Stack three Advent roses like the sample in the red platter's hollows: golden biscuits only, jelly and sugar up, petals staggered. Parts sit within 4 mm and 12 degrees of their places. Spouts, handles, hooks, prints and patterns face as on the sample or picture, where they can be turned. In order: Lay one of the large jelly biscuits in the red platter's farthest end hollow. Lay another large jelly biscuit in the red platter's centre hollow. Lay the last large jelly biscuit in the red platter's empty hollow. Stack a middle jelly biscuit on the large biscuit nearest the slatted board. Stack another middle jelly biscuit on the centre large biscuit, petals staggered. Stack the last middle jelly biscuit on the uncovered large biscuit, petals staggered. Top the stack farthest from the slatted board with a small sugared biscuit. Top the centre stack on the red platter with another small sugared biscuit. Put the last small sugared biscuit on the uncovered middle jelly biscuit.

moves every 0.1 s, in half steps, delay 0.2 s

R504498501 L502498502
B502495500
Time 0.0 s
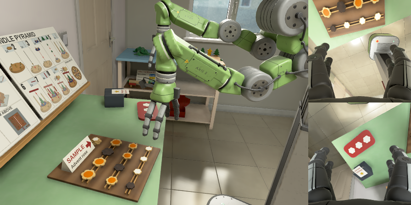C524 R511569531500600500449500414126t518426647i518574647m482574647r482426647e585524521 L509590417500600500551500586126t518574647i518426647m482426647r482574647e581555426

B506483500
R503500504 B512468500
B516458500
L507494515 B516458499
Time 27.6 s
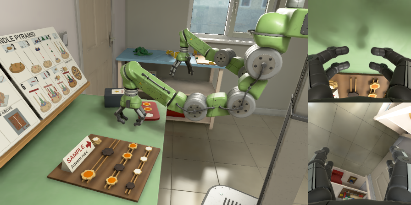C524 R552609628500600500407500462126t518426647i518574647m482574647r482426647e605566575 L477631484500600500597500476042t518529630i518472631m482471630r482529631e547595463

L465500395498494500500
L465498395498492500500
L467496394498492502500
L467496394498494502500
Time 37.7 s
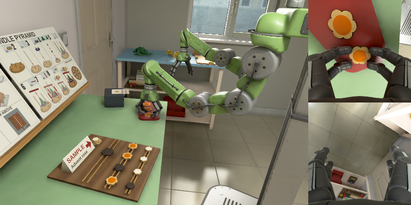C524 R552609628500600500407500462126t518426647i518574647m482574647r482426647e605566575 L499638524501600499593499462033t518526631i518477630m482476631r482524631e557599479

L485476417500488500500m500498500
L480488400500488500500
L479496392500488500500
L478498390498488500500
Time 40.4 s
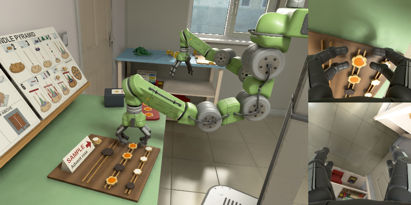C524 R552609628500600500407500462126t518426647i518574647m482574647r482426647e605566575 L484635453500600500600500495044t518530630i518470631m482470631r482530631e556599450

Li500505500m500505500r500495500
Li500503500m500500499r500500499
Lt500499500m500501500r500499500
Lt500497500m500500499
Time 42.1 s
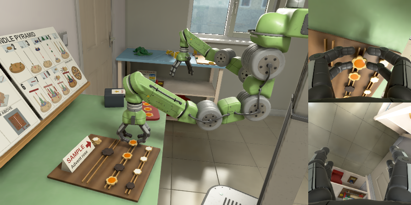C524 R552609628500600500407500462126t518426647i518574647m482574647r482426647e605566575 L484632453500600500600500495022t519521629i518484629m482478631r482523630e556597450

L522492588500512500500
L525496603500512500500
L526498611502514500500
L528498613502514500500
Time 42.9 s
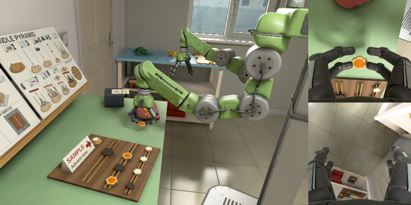C524 R552609628500600500407500462126t518426647i518574647m482574647r482426647e605566575 L493631492500600500597500477022t519521629i518484629m482478631r482523630e559596463

L528500611502512500500
L525504603502512502500
L522508590502514502500
L516514564502514500500
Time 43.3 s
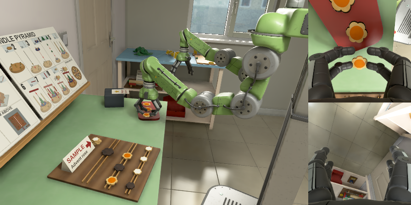C524 R552609628500600500407500462126t518426647i518574647m482574647r482426647e605566575 L498631516500600500595500468022t519521629i518484629m482478631r482523630e558596474

L511518539502512500500
L505520515
L502518502
L501510496
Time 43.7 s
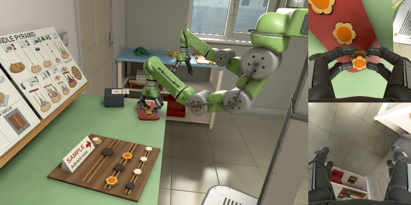C524 R552609628500600500407500462126t518426647i518574647m482574647r482426647e605566575 L501635529500600500591500459022t519521629i518484629m482478631r482523630e556598481

L501506496
hold
hold
hold
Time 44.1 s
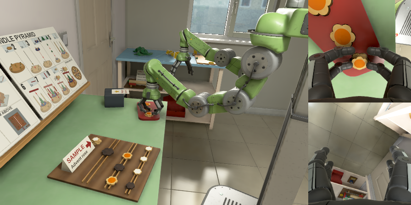C524 R552609628500600500407500462126t518426647i518574647m482574647r482426647e605566575 L501637528500600500591500459022t519521629i518484629m482478631r482523630e557600481

L502498498500502500500
hold
L502500498i500499500m500503498r500496499
Lt500504501i500494501m500499500r500501500
L500500500t500508501i500488501m500494500r500506500
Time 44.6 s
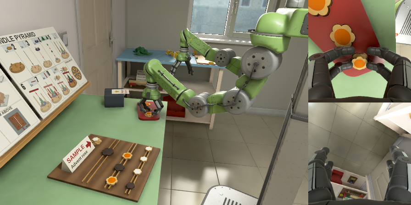C524 R552609628500600500407500462126t518426647i518574647m482574647r482426647e605566575 L501637528500600500591500458022t519521629i518484629m482478631r482523630e557600481

Lt500509501i500487501m500492500r500508500
L502494498t500506501
L502488498
L500478488
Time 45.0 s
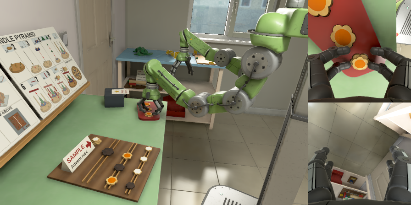C524 R552609628500600500407500462126t518426647i518574647m482574647r482426647e605566575 L501637529500600500591500458040t519529630i518473630m482472631r482528631e557600481

L495470474500498500500
L491472451500496500500
L487478427
L481488408500498500500
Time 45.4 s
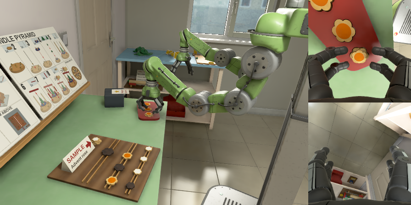C524 R552609628500600500407500462126t518426647i518574647m482574647r482426647e605566575 L500633525500600500591500459045t519531631i518470630m482470631r482530631e557598480

L480494398500496500500
L479498394
L479498394498496500500
L479500394
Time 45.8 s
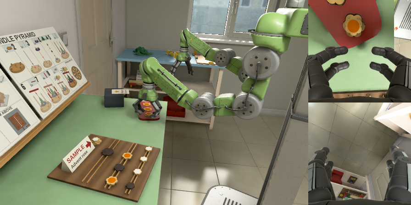C524 R552609628500600500407500462126t518426647i518574647m482574647r482426647e605566575 L496631507500600501592501461045t519530631i518470630m482470631r482530631e558597471

L479500394
L477500392498498500500
L479500392498496498500
L479498394
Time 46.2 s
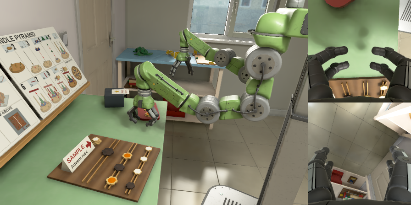C524 R552609628500600500407500462126t518426647i518574647m482574647r482426647e605566575 L491631485499600501593501463045t519530631i518470630m482470631r482530631e560597462

L479498394500496500500
L479498394
L479500394498496500500
L480502398
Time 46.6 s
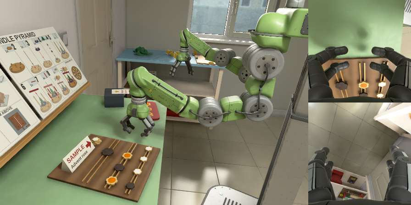C524 R552609628500600500407500462126t518426647i518574647m482574647r482426647e605566575 L487631463500600501594500465045t519530631i518470630m482470631r482530631e558596454

L481504404498498500500
L486512419498498500500
L490520443498496500500
L494520469
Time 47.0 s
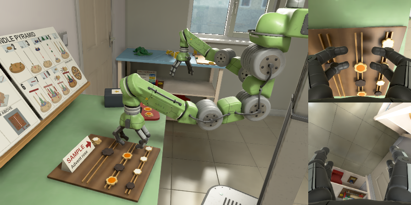C524 R552609628500600500407500462126t518426647i518574647m482574647r482426647e605566575 L482632442500600500594500467045t519530631i518470630m482470631r482530631e555595447

hold
L502500498
hold
hold
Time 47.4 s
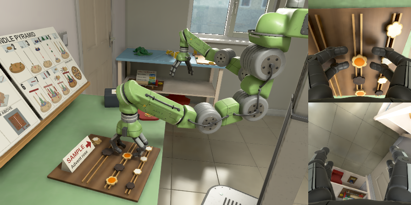C524 R552609628500600500407500462126t518426647i518574647m482574647r482426647e605566575 L481635436500600500595500468045t519530631i518470630m482470631r482530631e553597444

L502506500500500502500t500497499i500505500m500506500r500494500
L502512500500498502500t500491499i500511500m500510500r500489500
L502510500t500493500m500505500
Li500505500m500505500r500495500
Li500503500m500501500r500501500
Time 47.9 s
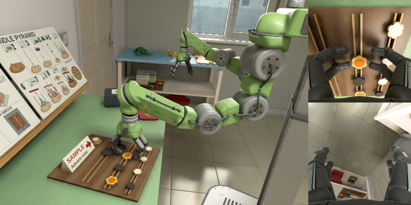C524 R552609628500600500407500462126t518426647i518574647m482574647r482426647e605566575 L481637436500600500595500469038t519527630i518473630m482474631r482526631e554599444

Lt500499500m500501500r500501500
Lt500498500
Lt500501499m500502499r500497499
Lt500500499i500503499m500504498r500495498
Lt500500499
Lt500498500i500504499m500505499r500495499
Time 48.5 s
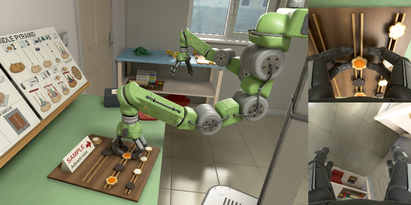C524 R552609628500600500407500462126t518426647i518574647m482574647r482426647e605566575 L481637436499600500595500469026t519522630i518480630m482477631r482523631e554599444

Lt500498500m500505499r500495499
L502492500
L502486500
L502478500
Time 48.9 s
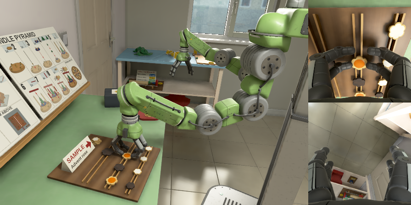C524 R552609628500600500407500462126t518426647i518574647m482574647r482426647e605566575 L481637436499600500595500469021t519521630i518484629m482477631r482522631e554599444

L502474500
L502480500
hold
hold
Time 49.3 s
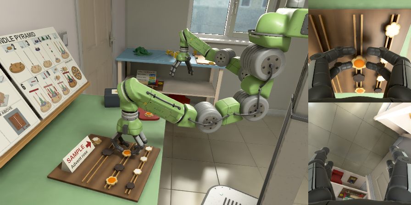C524 R552609628500600500407500462126t518426647i518574647m482574647r482426647e605566575 L481633436499600500595501469020t519521630i518485629m482477631r482522631e553596444

hold
L505496519500502500500
L510492543
L514490569500504500500
L515490587
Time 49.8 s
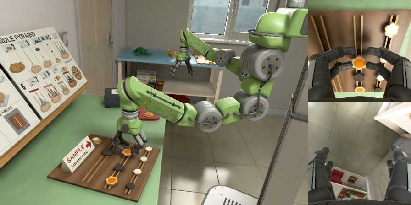C524 R552609628500600500407500462126t518426647i518574647m482574647r482426647e605566575 L481632437500600500595500469020t519521630i518485629m482477631r482522631e554596445

L518494600
L521498608502502500500
L522500610502504500500
L520498610
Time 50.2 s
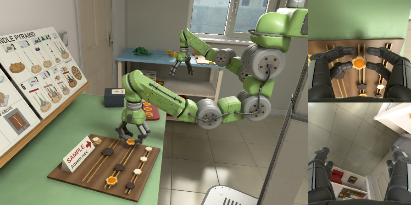C524 R552609628500600500407500462126t518426647i518574647m482574647r482426647e605566575 L484631454499600500594500467020t519521630i518485629m482477631r482522631e556596451

L520498610500504498500
L522498610
L522498612502502500500
L522500612502502500500
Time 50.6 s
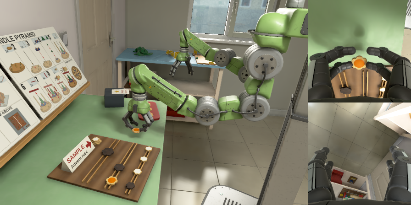C524 R552609628500600500407500462126t518426647i518574647m482574647r482426647e605566575 L488631478500600499594500465020t519521630i518485629m482477631r482522631e557596459

L520498610502504500500
L520498610
L520498610502504502500
L522498610
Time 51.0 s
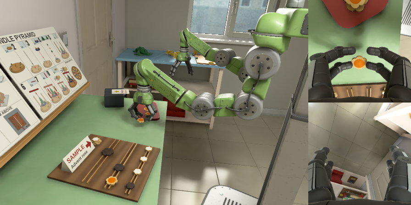C524 R552609628500600500407500462126t518426647i518574647m482574647r482426647e605566575 L492631501501600499593499463020t519521630i518485629m482477631r482522631e556595469

L521498608502504500500
L519498608
L518502600502502500500
L515506587502502502500
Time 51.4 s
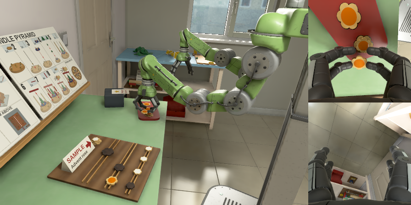C524 R552609628500600500407500462126t518426647i518574647m482574647r482426647e605566575 L496631524501600499592499461020t519521630i518485629m482477631r482522631e553595481

L513514563502504502500
L509518537
L502518514
L500516500
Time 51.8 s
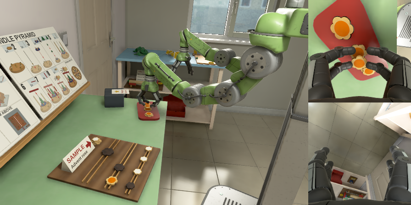C524 R552609628500600500407500462126t518426647i518574647m482574647r482426647e605566575 L499633543501600499591499459020t519521630i518485629m482477631r482522631e551594492

L499512496
L501508496
hold
hold
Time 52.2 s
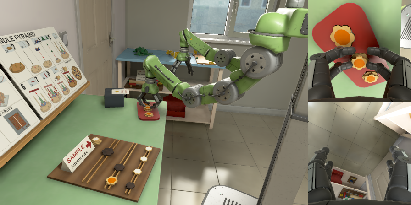C524 R553609628500600500407500462126t518426647i518574647m482574647r482426647e605566575 L499637545501600499591499458020t519521630i518485629m482477631r482522631e552595493

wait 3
L501498496
hold
L501498496
hold
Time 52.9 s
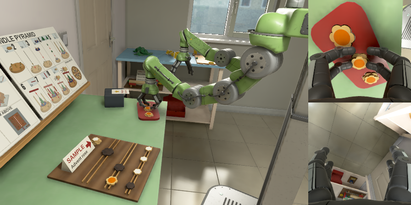C524 R552609628500600500407500462126t518426647i518574647m482574647r482426647e605566575 L499637545501600500591499458020t519521630i518485629m482477631r482522631e552595493

hold
Lt500501500i500498500m500504498r500496498
L502500498t500504500i500493501m500499499r500501499
Lt500508501i500487502m500494500r500506500
L502498498t500509501i500487501m500492500r500508500
L502490498
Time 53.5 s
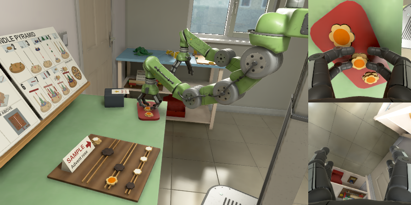C524 R552609628500600500407500462126t518426647i518574647m482574647r482426647e605566575 L499637545501600500591499458026t519523630i518481630m482477630r482522631e552596492

L501482494
L496474480500494500500
L493470461500488500500
L488474433500486500500
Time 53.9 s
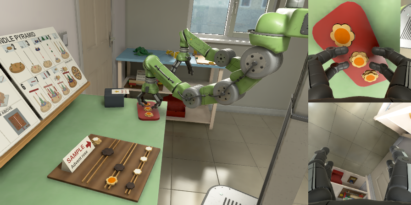C524 R552609628500600500407500462126t518426647i518574647m482574647r482426647e605566575 L499635545501600500591499459045t519531631i518470631m482470631r482529631e552595492

L482482412500486500500
L480492398500484498500
L478496390500484498500
L478500386500484500500
